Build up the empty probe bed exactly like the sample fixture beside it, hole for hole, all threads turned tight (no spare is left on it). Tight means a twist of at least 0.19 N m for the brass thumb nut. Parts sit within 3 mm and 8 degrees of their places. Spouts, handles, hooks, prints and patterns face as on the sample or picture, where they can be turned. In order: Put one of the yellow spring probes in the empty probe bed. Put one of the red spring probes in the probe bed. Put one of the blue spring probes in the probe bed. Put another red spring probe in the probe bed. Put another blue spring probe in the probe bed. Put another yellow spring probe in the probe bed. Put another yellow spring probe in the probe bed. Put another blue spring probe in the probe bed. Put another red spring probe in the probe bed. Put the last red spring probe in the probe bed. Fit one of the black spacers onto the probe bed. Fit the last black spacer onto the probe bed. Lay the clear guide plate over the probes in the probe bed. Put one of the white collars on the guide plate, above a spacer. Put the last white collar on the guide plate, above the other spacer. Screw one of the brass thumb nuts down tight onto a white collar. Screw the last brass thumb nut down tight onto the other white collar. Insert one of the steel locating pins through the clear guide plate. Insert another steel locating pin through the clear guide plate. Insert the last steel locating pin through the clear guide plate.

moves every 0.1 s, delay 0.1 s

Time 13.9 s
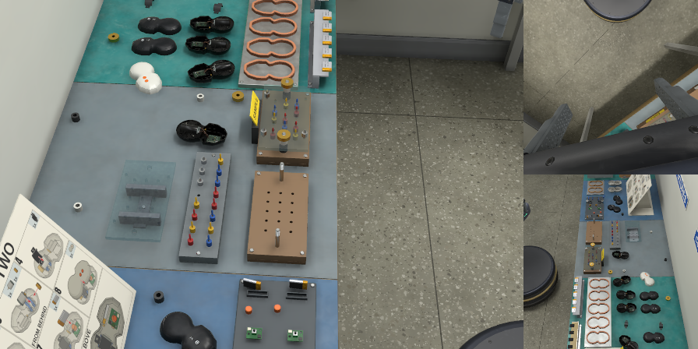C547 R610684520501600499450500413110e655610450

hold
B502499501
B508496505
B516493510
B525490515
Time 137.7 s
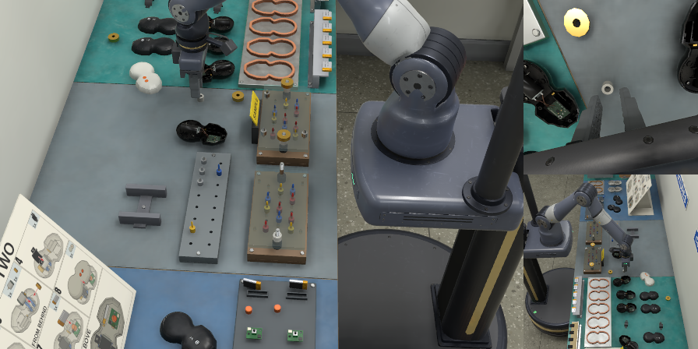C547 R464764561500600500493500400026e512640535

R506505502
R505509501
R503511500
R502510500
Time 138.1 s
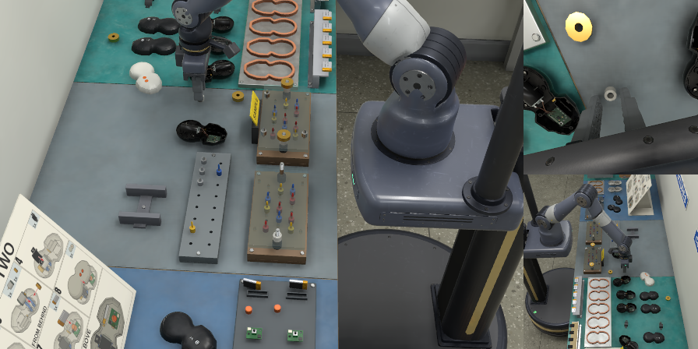C547 R465767562500600500494500400026e512641536

R501507500
R501504500
hold
hold
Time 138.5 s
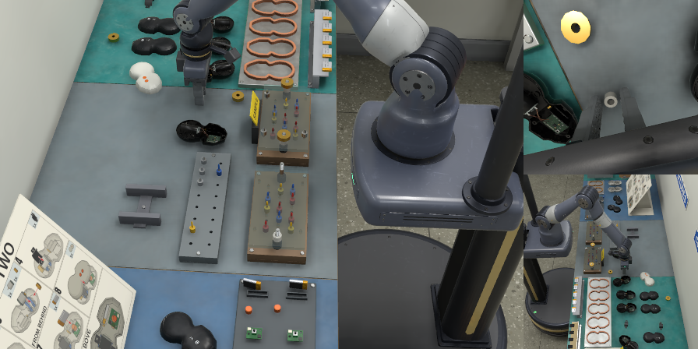C547 R466770562500600500493500400026e510643537

R501499500500500501474
hold
hold
hold
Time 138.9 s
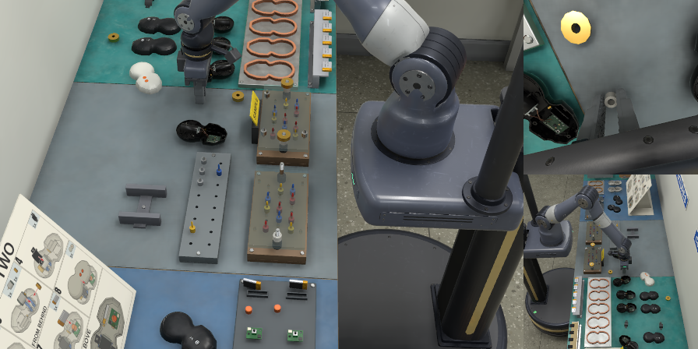C547 R466770562499600500493500400015e511643537

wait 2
R500498500
R500493500
R501487500
R501477500
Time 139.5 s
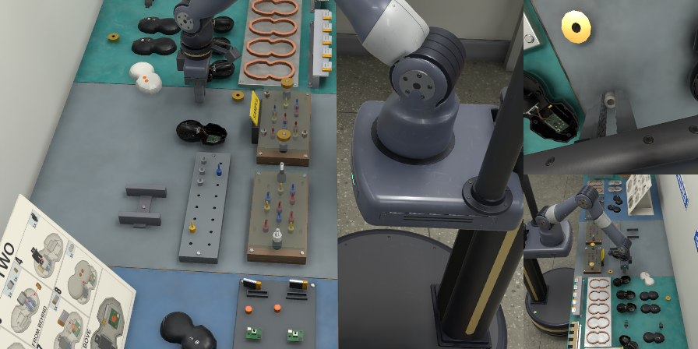C547 R466768562500600500493500400014e511642537

R502468498
R506459492
R512456483
R520467471500500499500
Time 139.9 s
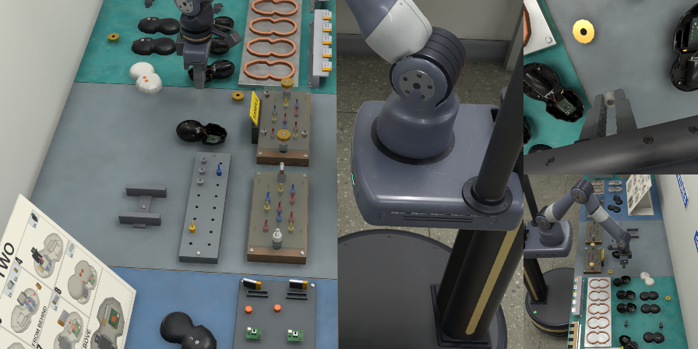C547 R466755561499600500493500400014e517634533

R525482461
R528493457
R530497455
R530499455
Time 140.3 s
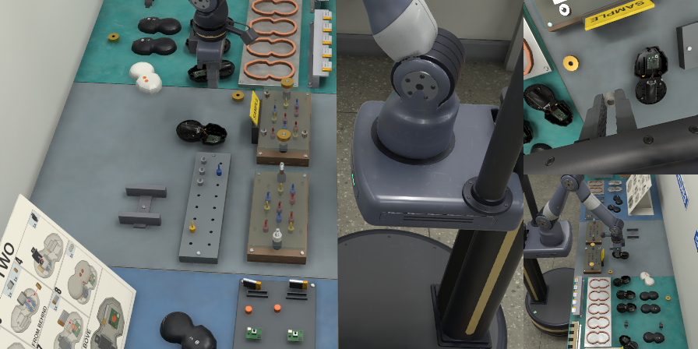C547 R476746545500600500493500400014e528623523

R529500455
R530500455
R530500455
R529500456
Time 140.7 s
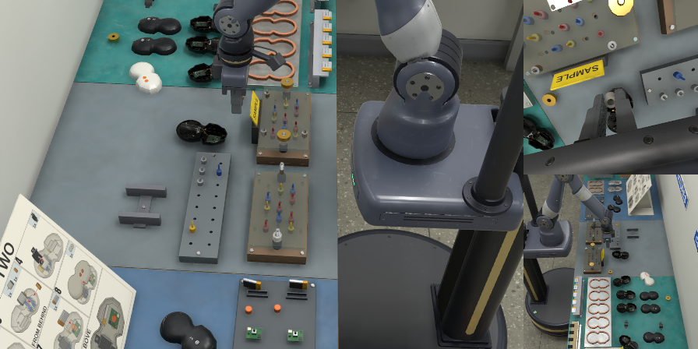C547 R489746525500600501493501400014e536617513

R528500458
R526500461
R523500465
R519499471
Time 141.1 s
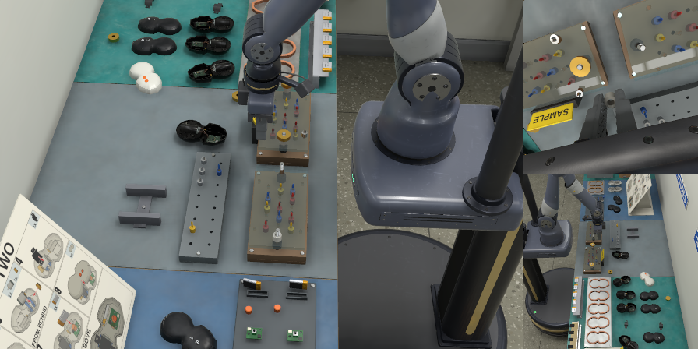C547 R500746509500600501493501400014e543613504

R516500476499500500500
R511504483
R508508489
R504508494
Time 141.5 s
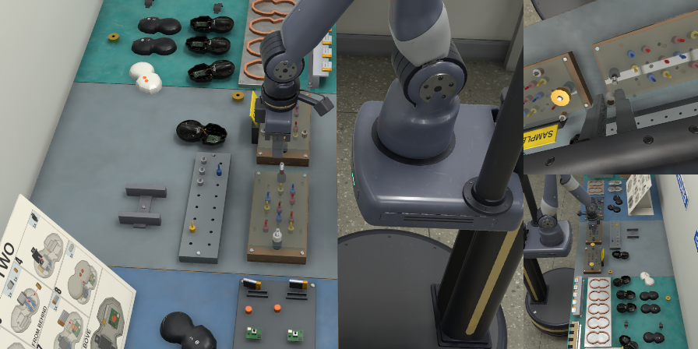C547 R508746496500600500493500400014e546612500

R501506498
hold
hold
hold
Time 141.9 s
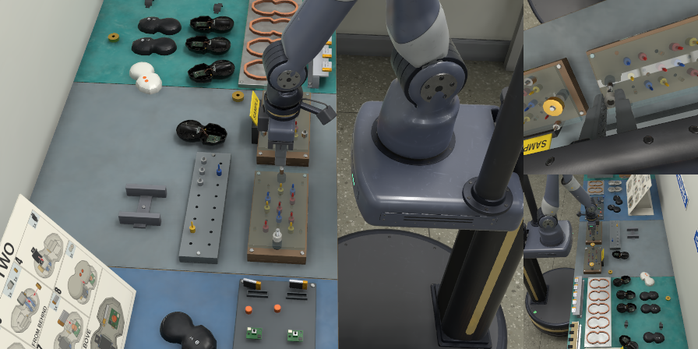C547 R509749494500600500493500400014e544613499

R502500501
R503501501
R503502501
R501503500
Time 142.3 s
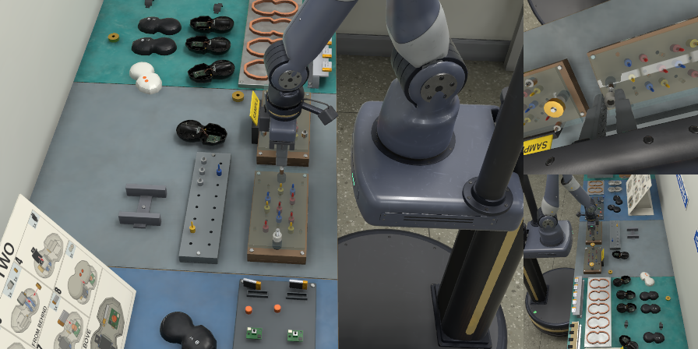C547 R509749494500600500493500400014e544613499

R500505500
R500507500
R500508500
R500509500
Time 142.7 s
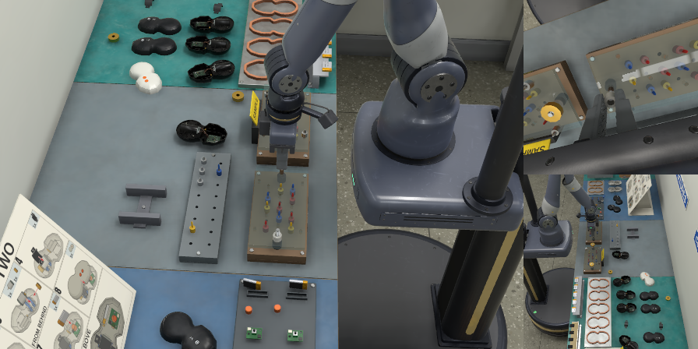C547 R510752494500600500493500400014e541614498

R500508500
R501506500
R501503502
R501502503
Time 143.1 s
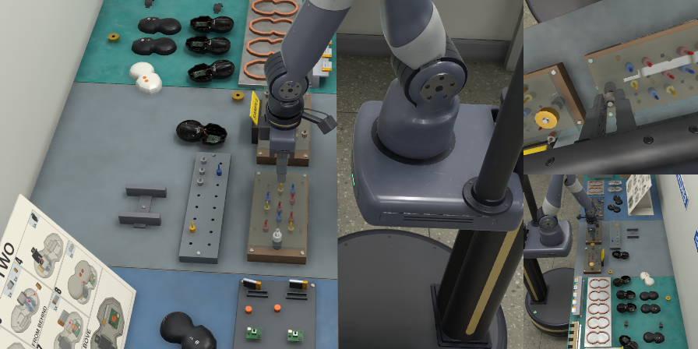C547 R510755494500600500493500400014e537616498

R500503501
R500501498
R500501499
R501500501
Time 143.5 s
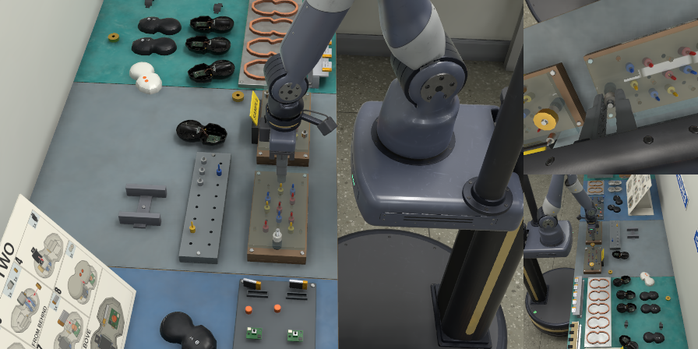C547 R510756494500600500493500400014e536617497

R501500501
R500500501
hold
hold
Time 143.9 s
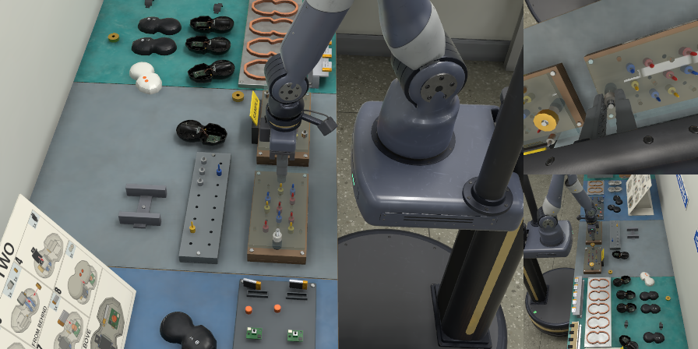C547 R510756494500600500493500400014e536617498

R500501500
R500503500
R500504501
R501504501500500500510
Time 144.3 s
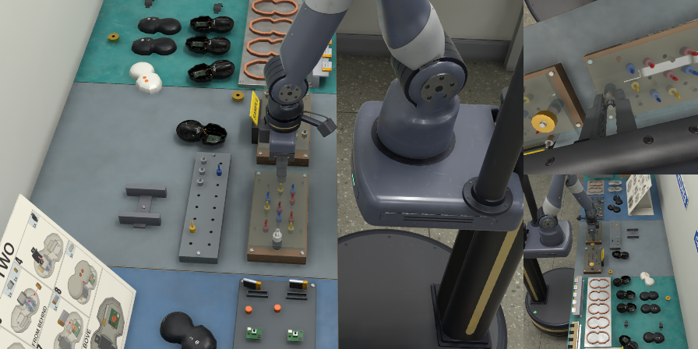C547 R509757494500600500493500400014e535617497

R501502501500500500509
hold
R500500500
R500499500
R500493500
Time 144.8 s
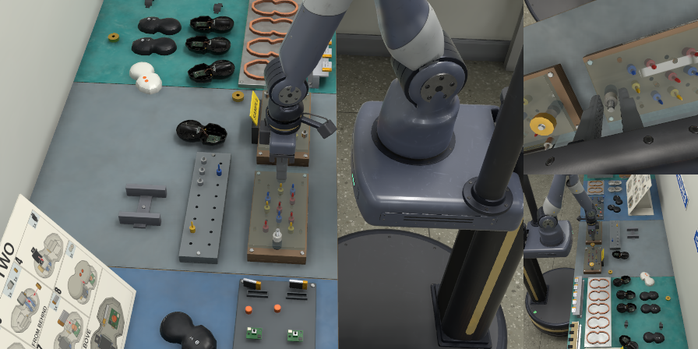C547 R510758494500600500493500400023e533618497

R501486501
R501484501
R501484502500499500500
R498483507500496500500
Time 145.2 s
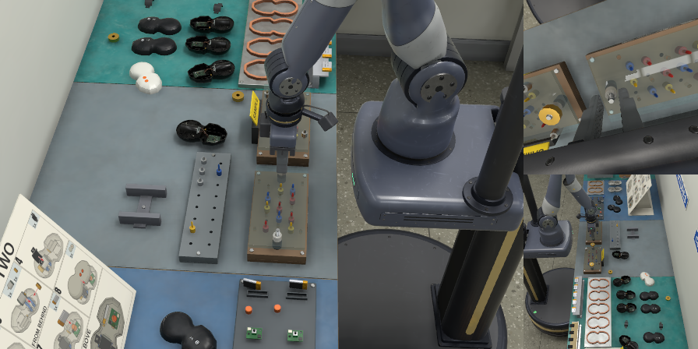C547 R510753494500600500493500400023e539615498

R495482514500491500512
R491488526500483500500
R488495535500477500500
R486500539501475500500
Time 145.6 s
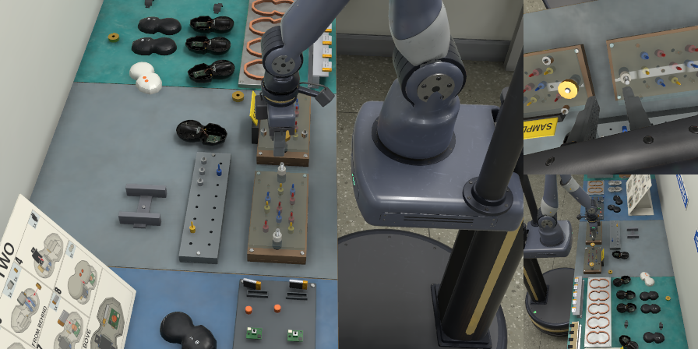C547 R507746502500600500512500401035e546612502

R486500540501474500500
R486500540501473500500
R486500540501473500500
R486500540501473500500
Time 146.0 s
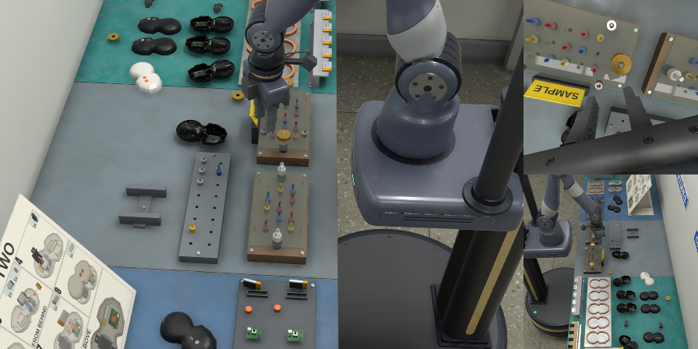C547 R501746517500600500545500411035e542614509

R487500539500474500500
R487500539500474500500
R486500540501473501500
R487500539501473501500
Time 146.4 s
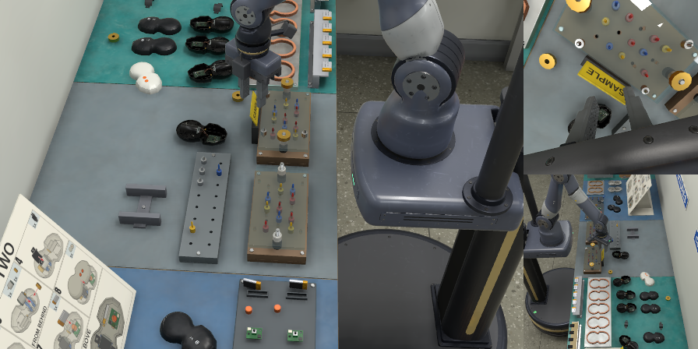C547 R496746534500600499576499435035e538617518

R487500538501474500500
R487502537501475500500
R488506535501477500500
R490514529501481500500
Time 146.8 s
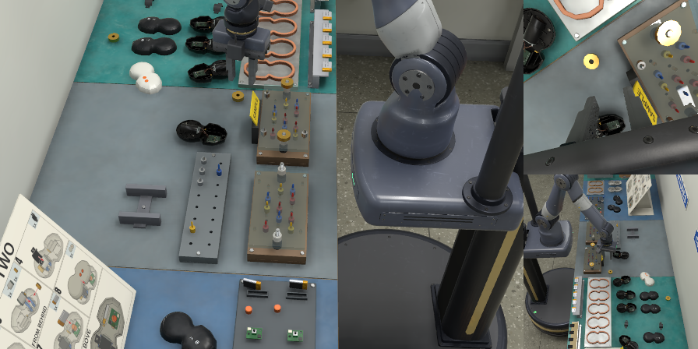C547 R489747553500600499596500473035e534620526

R493521521501486500500
R496524513500491500500
R498524507500495500500
R499521503
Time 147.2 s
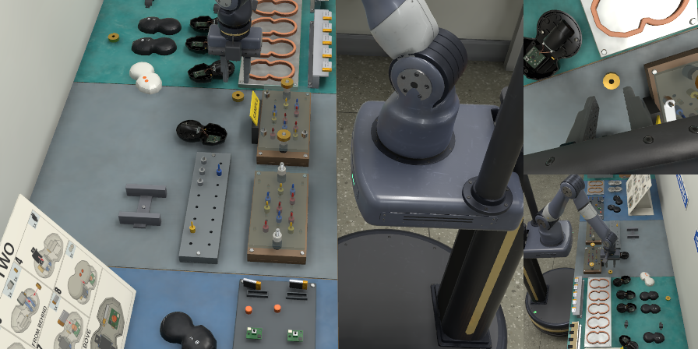C547 R486757561501600499600499492035e527627534

R500516501501499501500
R500510500
R501506499
hold
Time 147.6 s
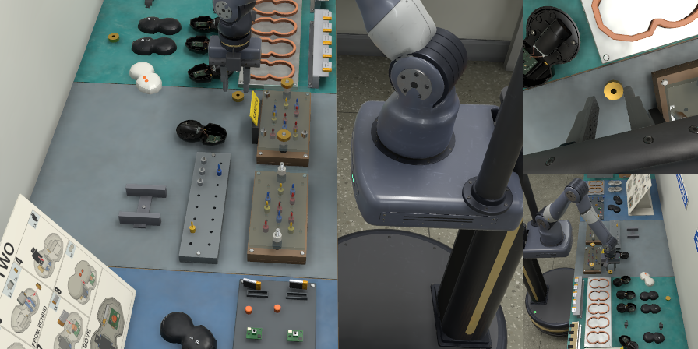C547 R486763562500600500600500494035e523632537

hold
R501500500
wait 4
R501499499
hold
hold
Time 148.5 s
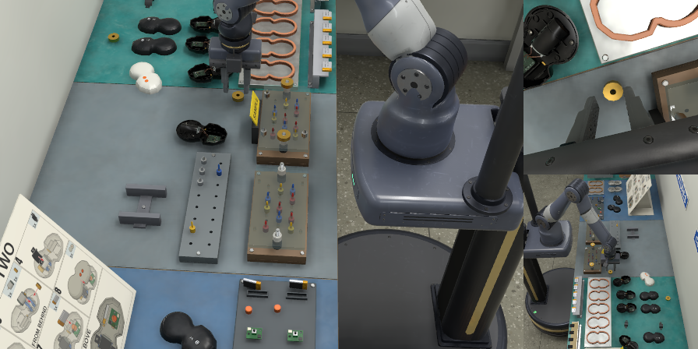C547 R486763562500600500600500493035e522632537

hold
R502502500500498500500
R504506501500497500500
R503509501
R502510501500499500500
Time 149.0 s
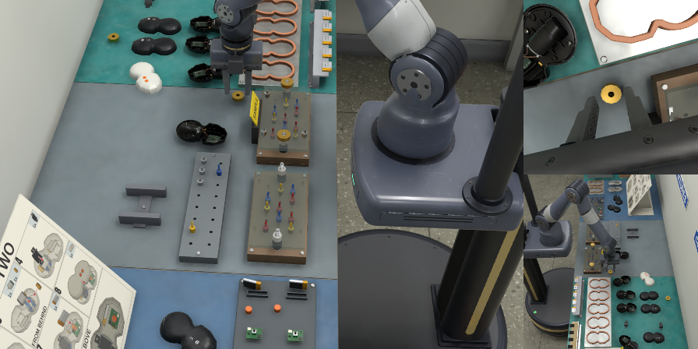C547 R487765562500600500600500496035e522633538

R501509500
R501507500500499500465
R500504500
R500501500
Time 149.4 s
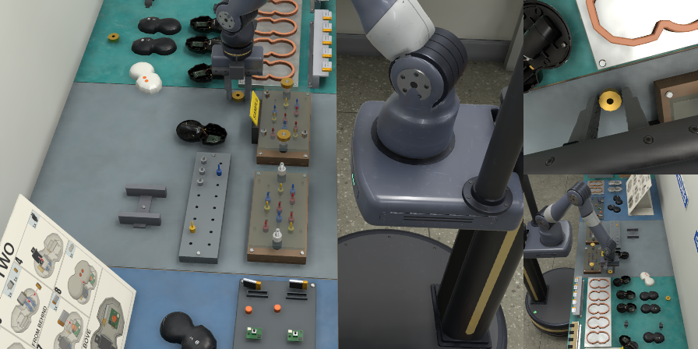C547 R487769562500600500600500497027e520635539

hold
R500499499
R501494499
R501487500
R501477500
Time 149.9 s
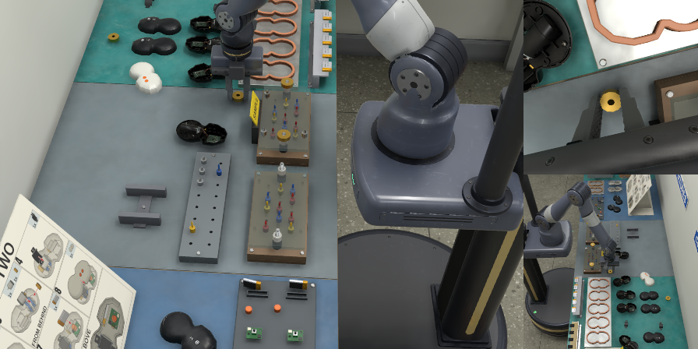C547 R487768562500600500600500497025e520635539

R501469499
R503460493500496500500
R506458485500490500500
R509468474500483500500
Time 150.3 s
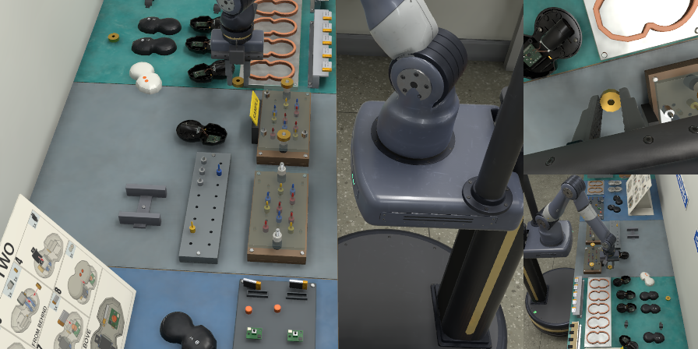C547 R487758562500600500600500498025e528627534

R512481466500478500500
R513492462500475500500
R514497460499473499500
R514500460499473499500
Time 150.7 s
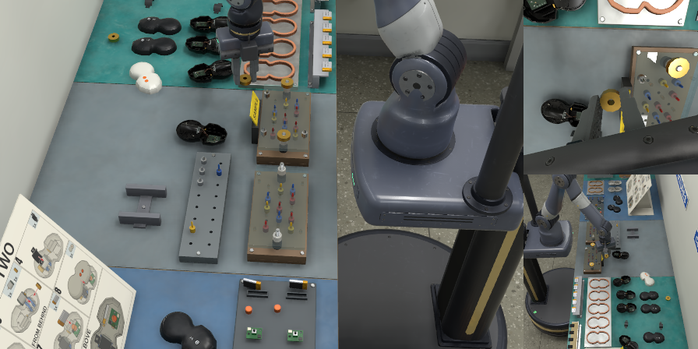C547 R491746549500600500597500526025e536618523

R514500460500474500500
R514500460500474500500
R514500460499473500500
R514500461499473500500
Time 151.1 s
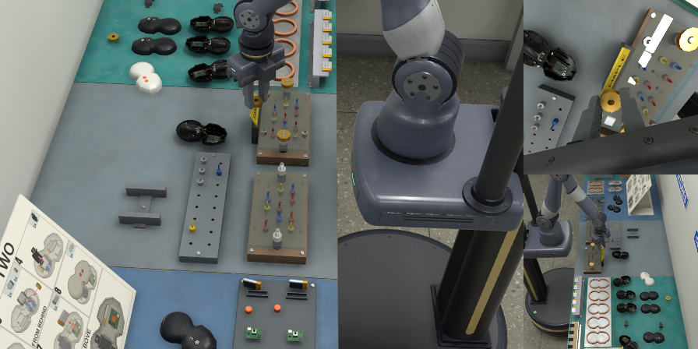C547 R498746530500600500575499566025e540615515

R513499461500474500500
R513499461500474500500
R513499462499475500500
R512500466499478500500
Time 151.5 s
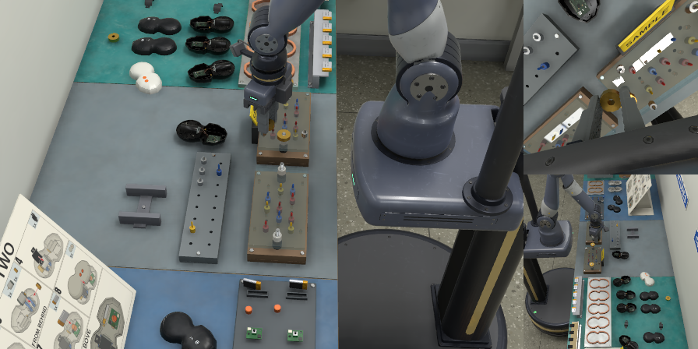C547 R503746512500600501544499590025e544613507

R510500471499480500500
R509500475499483500500
R508500479500486500500
R505504485500490500500
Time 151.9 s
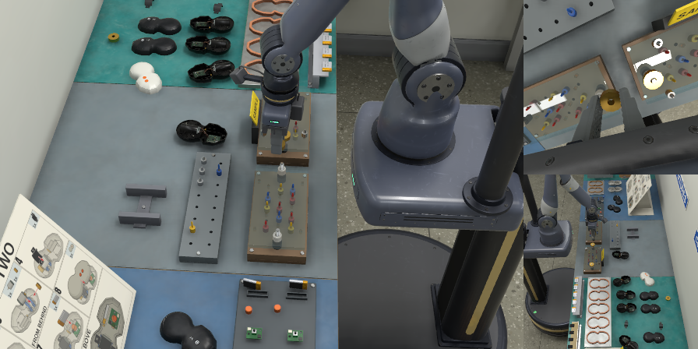C547 R508746499500600500514500599025e547612501

R503507490499493500500
R502508495
R501506499500499500500
hold
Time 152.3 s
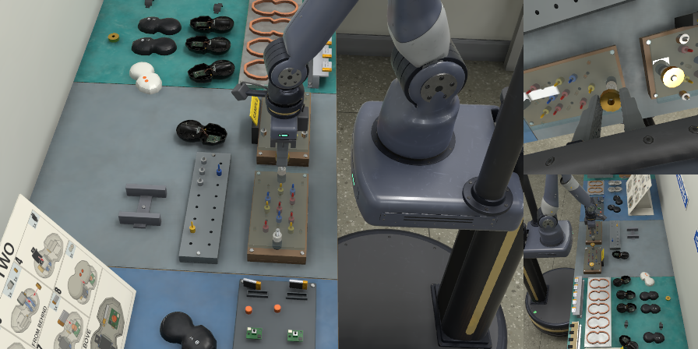C547 R510748494500600500503500600025e545613499

hold
hold
hold
R500501500
R500503500
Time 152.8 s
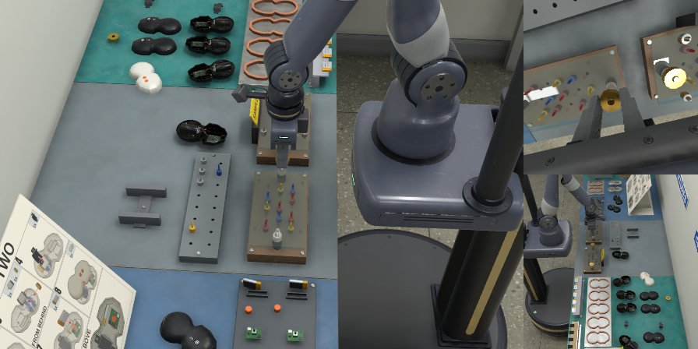C547 R509749494500600500502500600025e544613499

R500506501
R501506501
R501504500
hold
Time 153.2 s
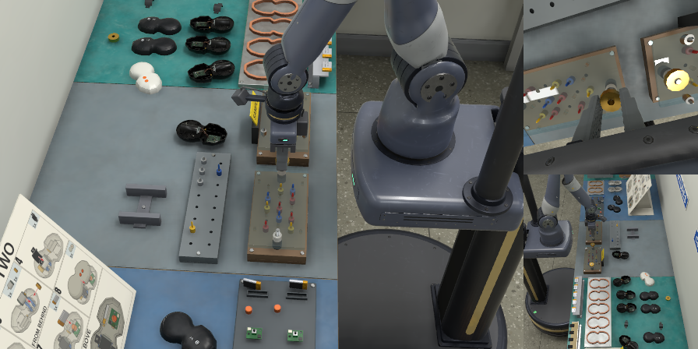C547 R509751494500600500502500600025e541614498

hold
hold
R500502500
R500504500
R500504500
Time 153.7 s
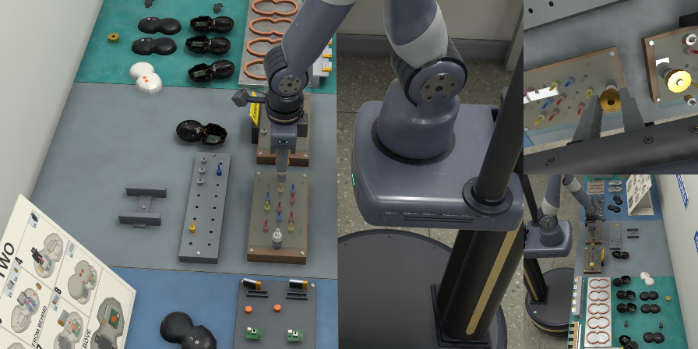C547 R509752494500600500503500600025e540615498

R501502500500503500500
R501501500499516500500
R501501500499532500500
R501501500499547500500
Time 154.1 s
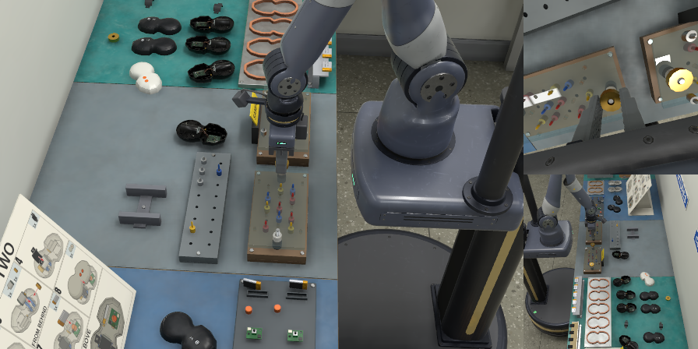C547 R509753494500600500512500599025e539615498

R501501500499556500500
R501501499499560500500
R500501499499561500500
R500501499499560500500
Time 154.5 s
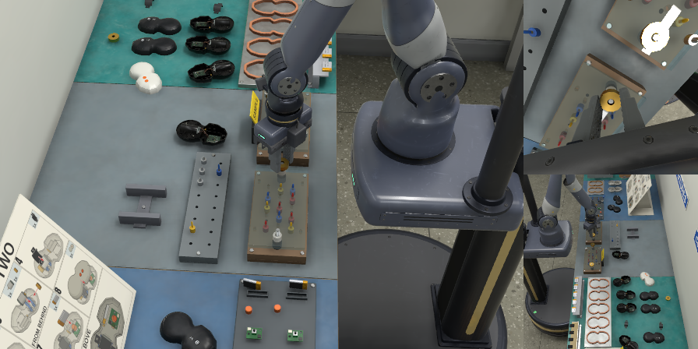C547 R509753494500600500578500562025e539615498

R500501499499561500500
R500501499499560500500
R500501499499561500500
R500501499499560501500
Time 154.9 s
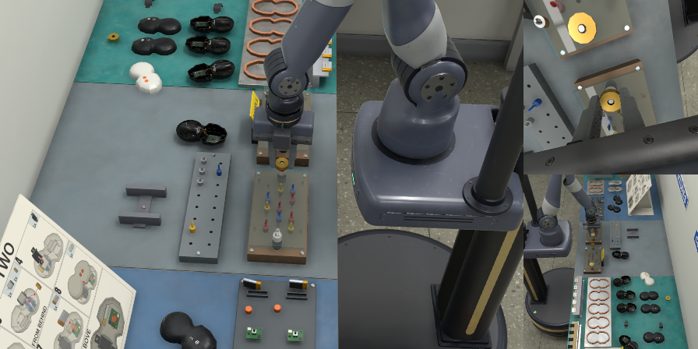C547 R510753494500600500599500489025e539615498

R499501499499559501500
R499501499499561500500
R499501499499561500500
R499501499499561500500
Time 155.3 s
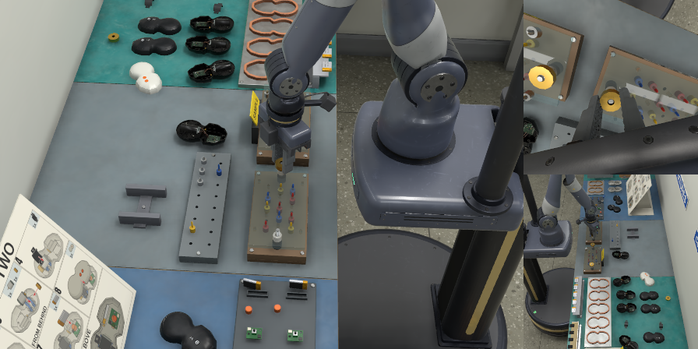C547 R510753494500600500545500411025e539615498

R499501500499561500500
R499500500499561501500
R499500500499560501500
R499500500499560501500
